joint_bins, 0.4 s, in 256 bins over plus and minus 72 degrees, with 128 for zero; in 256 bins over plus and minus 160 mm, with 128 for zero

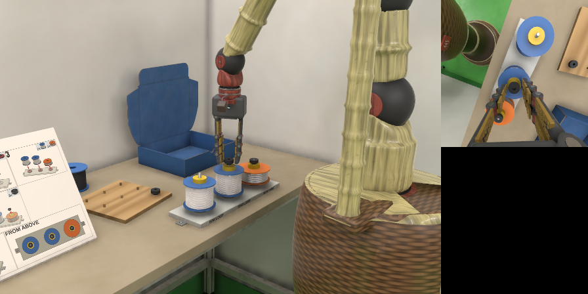R joints -5 6 34 108 0 33 59, 487 40 141, 0 0 -100, 81 58 0, 37. Torso joints 247. Base. Camera -512 947 596, 72 -63 -30, -66 -76 1

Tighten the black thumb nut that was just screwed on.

128 128 128 128 128 128 43 72 128 128 128 128
